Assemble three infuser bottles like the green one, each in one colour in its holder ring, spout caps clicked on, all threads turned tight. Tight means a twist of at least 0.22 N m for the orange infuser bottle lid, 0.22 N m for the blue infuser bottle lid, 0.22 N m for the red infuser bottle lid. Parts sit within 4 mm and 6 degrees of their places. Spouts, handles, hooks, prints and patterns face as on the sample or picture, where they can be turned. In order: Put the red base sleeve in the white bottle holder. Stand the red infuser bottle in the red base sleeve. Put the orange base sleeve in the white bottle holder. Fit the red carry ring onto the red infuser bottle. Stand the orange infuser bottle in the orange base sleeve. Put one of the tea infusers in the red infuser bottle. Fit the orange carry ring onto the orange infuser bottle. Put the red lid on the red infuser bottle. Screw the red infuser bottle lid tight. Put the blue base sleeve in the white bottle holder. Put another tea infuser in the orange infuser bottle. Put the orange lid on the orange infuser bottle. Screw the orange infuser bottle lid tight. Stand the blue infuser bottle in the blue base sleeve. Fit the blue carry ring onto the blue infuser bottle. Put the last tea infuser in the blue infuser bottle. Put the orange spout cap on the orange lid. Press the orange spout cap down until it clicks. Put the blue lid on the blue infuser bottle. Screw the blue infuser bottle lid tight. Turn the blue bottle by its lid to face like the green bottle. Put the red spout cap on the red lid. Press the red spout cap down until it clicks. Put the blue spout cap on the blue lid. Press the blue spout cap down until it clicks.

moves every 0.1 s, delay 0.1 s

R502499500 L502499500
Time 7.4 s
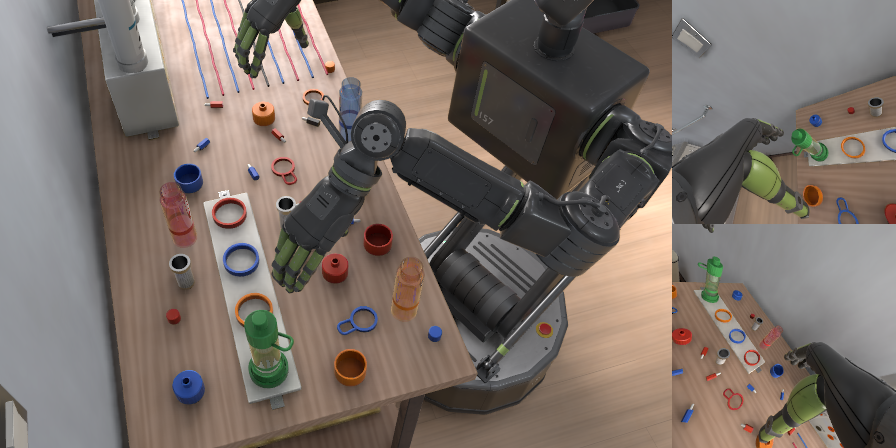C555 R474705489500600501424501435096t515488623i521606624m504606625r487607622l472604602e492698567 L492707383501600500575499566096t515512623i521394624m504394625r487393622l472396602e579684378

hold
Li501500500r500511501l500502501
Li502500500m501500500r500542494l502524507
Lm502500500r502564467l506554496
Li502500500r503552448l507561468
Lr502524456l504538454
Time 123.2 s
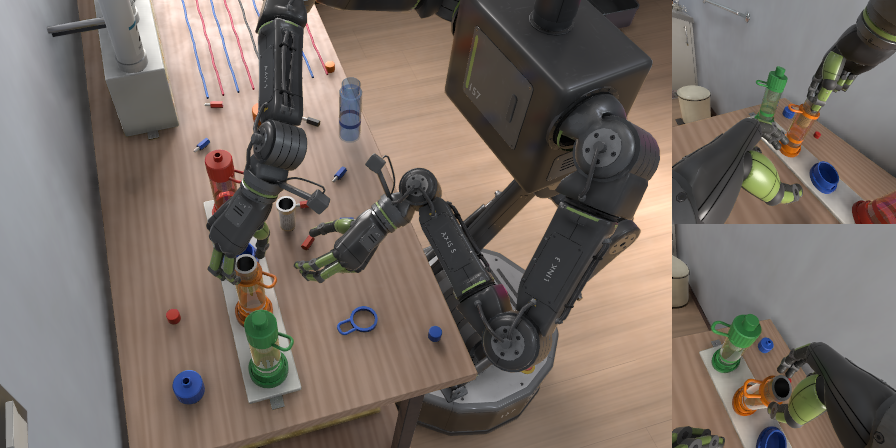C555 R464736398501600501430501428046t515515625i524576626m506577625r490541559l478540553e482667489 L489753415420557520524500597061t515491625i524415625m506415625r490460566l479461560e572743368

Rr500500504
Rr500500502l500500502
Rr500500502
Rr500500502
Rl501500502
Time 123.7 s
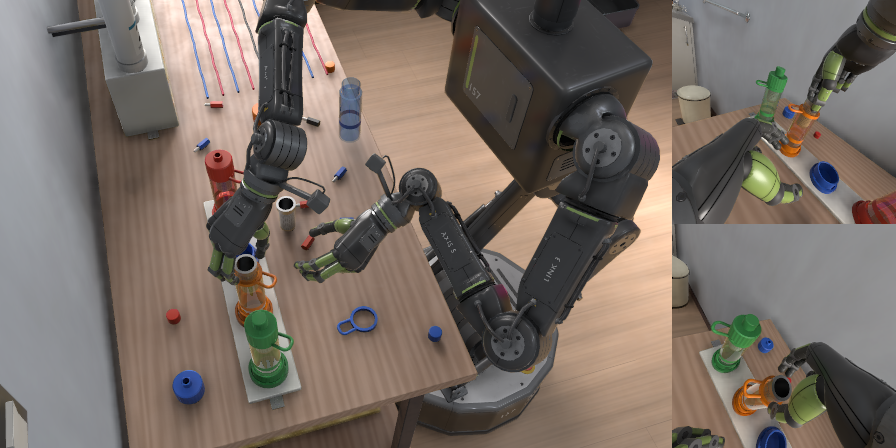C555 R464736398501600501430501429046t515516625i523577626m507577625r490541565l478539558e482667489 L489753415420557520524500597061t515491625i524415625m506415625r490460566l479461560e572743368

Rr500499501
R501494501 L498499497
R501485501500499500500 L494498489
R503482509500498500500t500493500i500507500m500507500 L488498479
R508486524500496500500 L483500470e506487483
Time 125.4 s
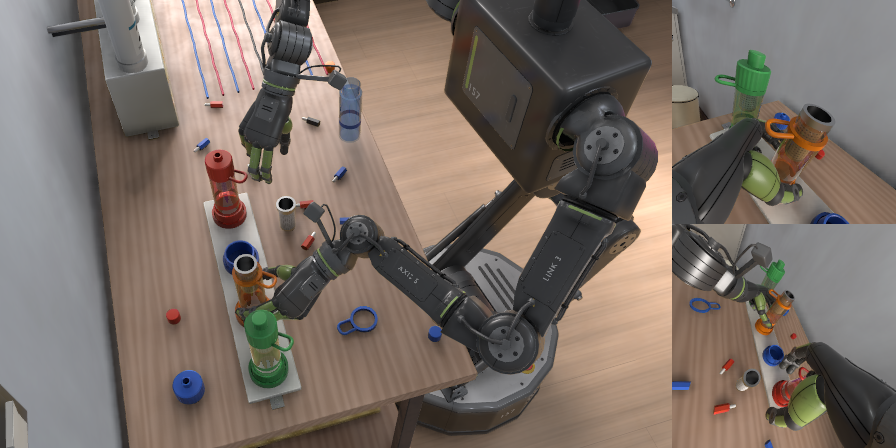C555 R472741459500600500458499409059t515509625i524584626m507584625r490540566l479539559e487670551 L464762396420557520524500597061t515491625i524415625m506415625r490460566l479461560e568737365

R497514549501492500500
R497514549500492500500
R496514549500492500500
R494515548501492500500
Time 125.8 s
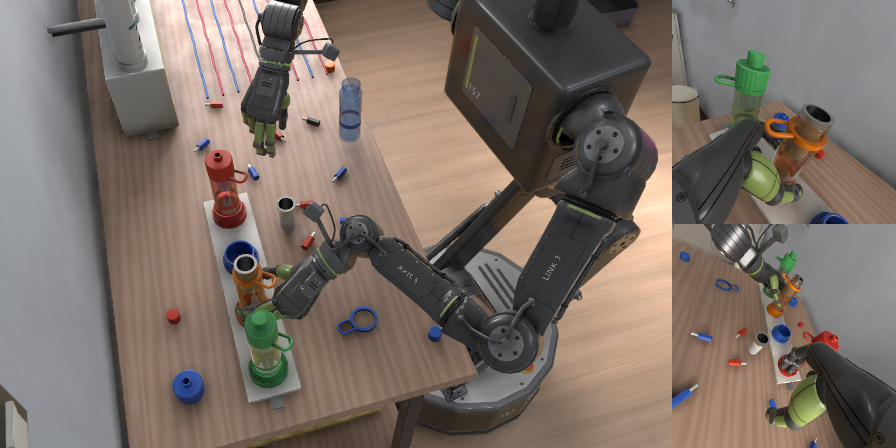C555 R470748481500600499469499405059t515509625i524584626m507584625r490540566l479539559e500680571 L464762396420557520524501597061t515491625i524415625m506415625r490460566l479461560e568737365

R492515548501492500500
R490515548501492500500
R489516547501492500500
R489516546500491501500
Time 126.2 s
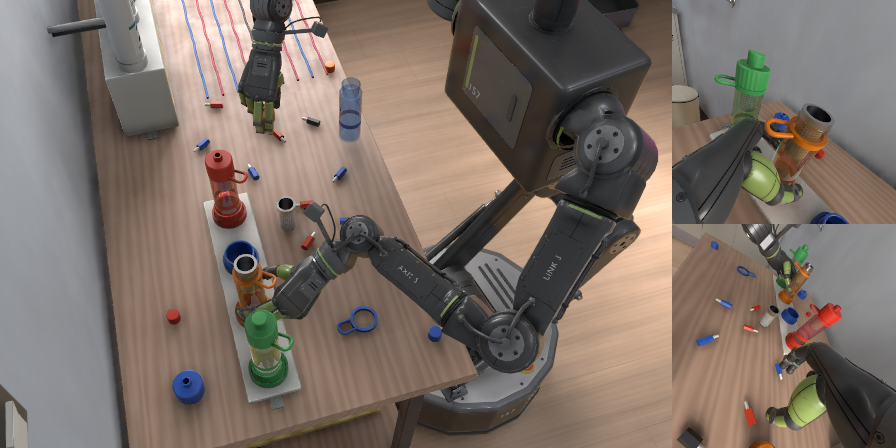C555 R466755502501600499480500402059t515509625i524584626m507584625r490540566l479539559e513687581 L464762396420557520524500597061t515491625i524415625m506415625r490460566l479461560e568737365

R489516543500492501500
R489515536501493500500
R491514526501495500500
R494511516500496500500
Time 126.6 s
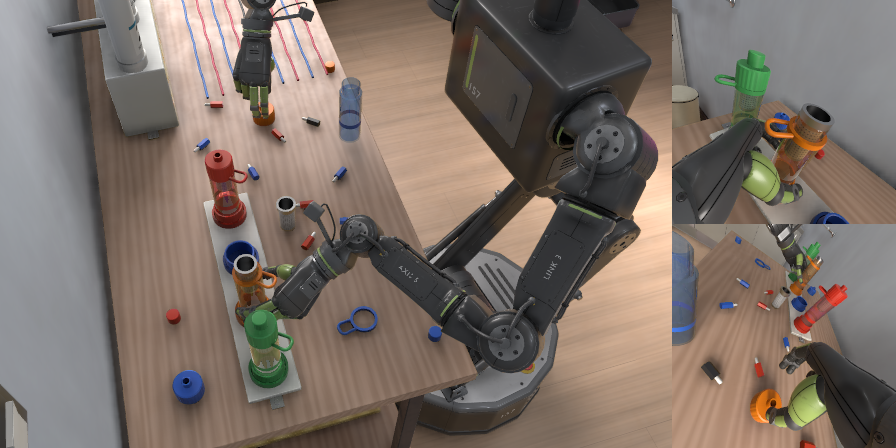C555 R461762520501600499491499400059t515509625i524584626m507584625r490540566l479539559e517689584 L464762396420557520524501597061t515491625i524415625m506415625r490460566l479461560e568737365

R497507509
hold
R501499499501500501500
hold
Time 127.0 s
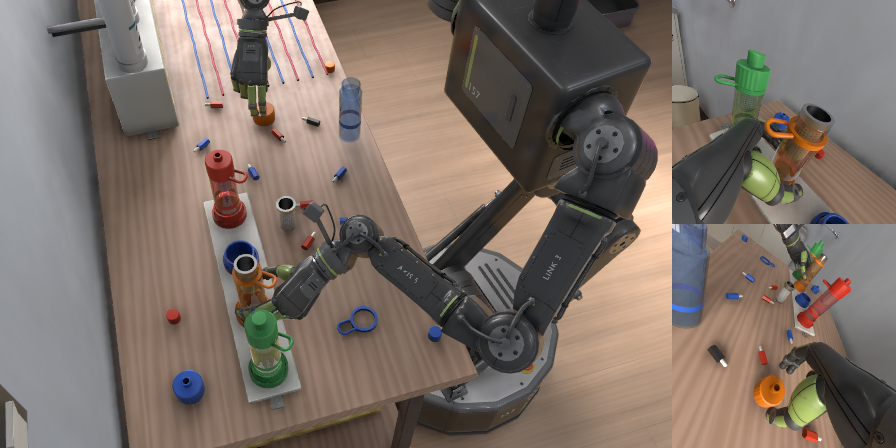C555 R459765523501600498494498400059t515509625i524584626m507584625r490540566l479539559e516689583 L464762396420557520524500597061t515491625i524415625m506415625r490460566l479461560e568737365

hold
R501504500
R501510500t500502500m500499500
R502515500t501507500i500498500m500497500r500500499l500500499
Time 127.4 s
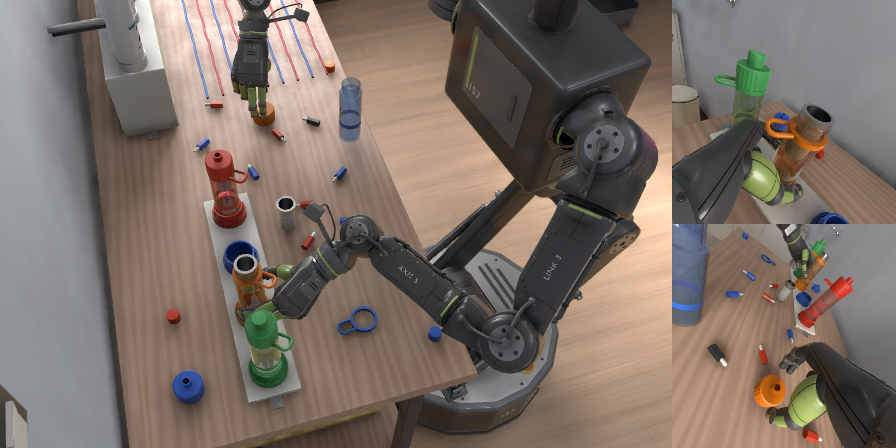C555 R459766523501600499494499400059t515509625i524584626m507584625r490540566l479539559e515689583 L464762396420557520524501597061t515491625i524415625m506415625r490460566l479461560e568737365

R502515500t500506500i500496500m500495500r500500501l500499500
R501511499t500505500i500495500m500495500r500500501
R501506499t500504500i500495500m500495500r500500501l500500501
R501503500t500504500i500495500m500495500
